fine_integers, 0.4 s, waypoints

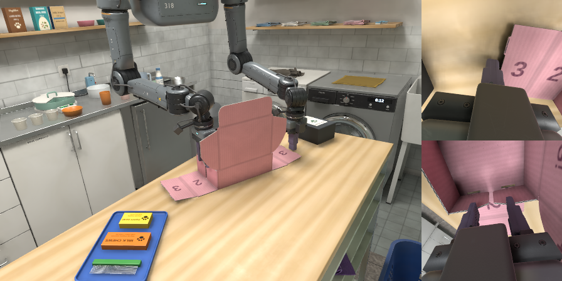R 353 -109 82, 0 0 -100, 100 -3 0, 49. L 366 293 23, 0 0 -100, -3 -100 0, 0. Base. Camera 1169 -541 559, -80 45 -40, 51 86 -6
35328,-10868,8156,22537,21858,75,4945,36560,29316,2341,31374,-499,-26,0,0,0,0

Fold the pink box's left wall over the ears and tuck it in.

35166,-10927,7372,22575,21890,-22,5083,36681,28229,1352,31373,-609,0,0,-5,14,0
